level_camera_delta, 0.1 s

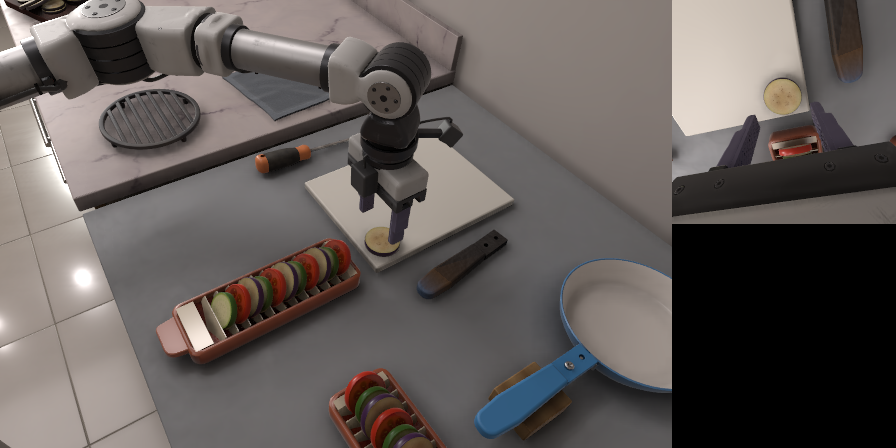R 81 519 486, 3 100 1, 53 0 -85, 61. Base. Camera 593, 2 74 67, 100 -3 0

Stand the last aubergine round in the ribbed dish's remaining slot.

R510507506499500503500 B500500500
